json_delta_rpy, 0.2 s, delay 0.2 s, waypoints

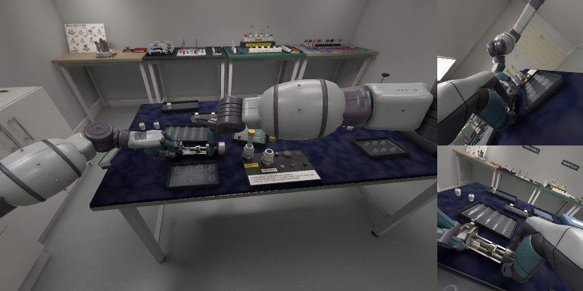R 790 19 39, 0 20 -98, 100 2 0, 24, tips 21 27 153, 22 87 154, 9 56 78. L 752 157 40, 25 -58 -77, 3 81 -59, 5, tips 22 -42 153, 23 -79 155, 9 -56 79. Base. Head -1 40. Camera 258 -2 495, 76 -2 -65, -2 -100 0

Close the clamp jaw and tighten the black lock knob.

{"right": {"position": {"x": -0.9, "y": 0.3, "z": -0.1}, "rotation": {"roll": 0.1, "pitch": 0.3, "yaw": 0.0}, "grip": 0.07, "thumb": {"thumb_x": 3.7, "thumb_y": 32.0, "thumb_z": -9.0}, "index": {"index_x": 5.3, "index_y": -32.0, "index_z": -10.1}, "middle": {"middle_x": 0.0, "middle_y": 0.0, "middle_z": -0.1}}, "left": {"position": {"x": -0.6, "y": -1.0, "z": -0.8}, "grip": 0.08, "thumb": {"thumb_x": 0.0, "thumb_y": 3.0, "thumb_z": 0.0}, "index": {"index_x": -1.0, "index_y": -3.7, "index_z": 0.0}, "middle": {"middle_x": 0.0, "middle_y": 0.3, "middle_z": 0.3}}, "base": {"forward": -0.2, "left": -0.1, "turn_left": 0.0}, "head": {"pan": -0.1, "tilt": 0.1}}
